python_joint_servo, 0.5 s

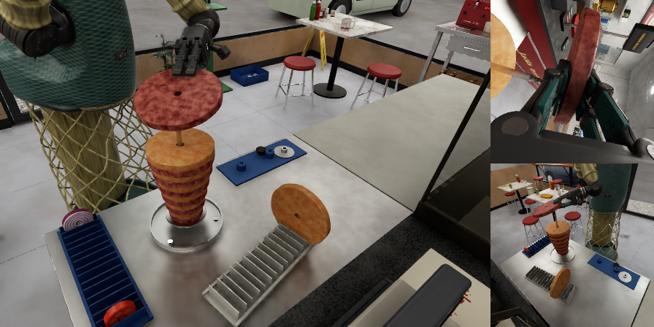R joints 149 10 24 121 -96 -92 60, 689 -298 462, 34 -91 -26, 0 -27 96, 20. Torso joints 686. Camera 1090 -872 744, -31 73 -60, 90 42 5
arm.servo_j([2.603, 0.177, 0.416, 2.104, -1.680, -1.609, 1.052])
arm.gripper.move(0.020)
torso.move(0.686)

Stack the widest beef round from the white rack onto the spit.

arm.servo_j([2.557, -0.011, 0.375, 2.213, -1.723, -1.707, 1.175])
arm.gripper.move(0.012)
